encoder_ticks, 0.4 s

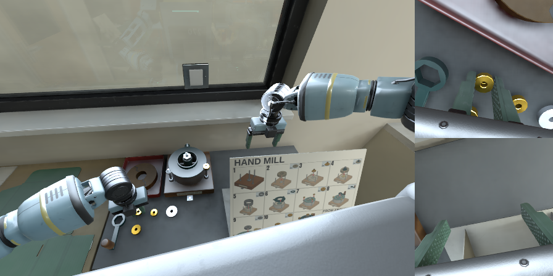R joints 110 48 -119 91 -84 70 -133, 490 -319 963, -1 -1 -100, -11 -99 1, 98. L joints 60 40 -79 103 57 -82 71, 387 186 814, 0 0 -100, 14 -99 0, 23. Torso joints 508. Base. Head -12 45. Camera 105 -17 1436, 69 -15 -71, -21 -98 0
3297,2592,699,3087,1098,2842,537,98,2734,2504,1145,3225,2702,1117,2857,23,508,0,0,2048,1911,2559

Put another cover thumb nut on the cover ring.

3296,2592,700,3086,1098,2842,536,98,2767,2473,1197,3244,2736,1033,3006,13,508,0,0,2048,1912,2560
